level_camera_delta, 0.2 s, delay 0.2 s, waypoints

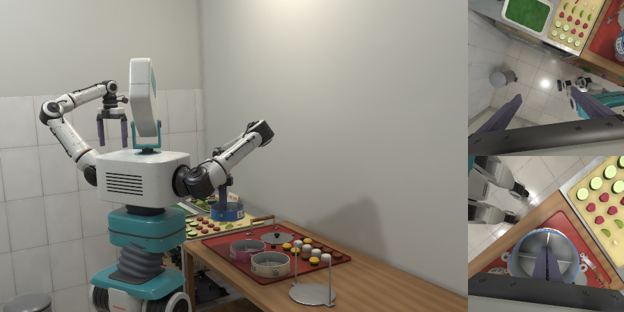R -64 580 1934, 0 100 0, 29 0 96, 2. L -560 283 2067, 0 100 0, 87 0 -49, 128. Base. Camera 1568, -1 17 99, 100 3 0

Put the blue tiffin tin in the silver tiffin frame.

R512451445499535500498 L501500500 B500500500
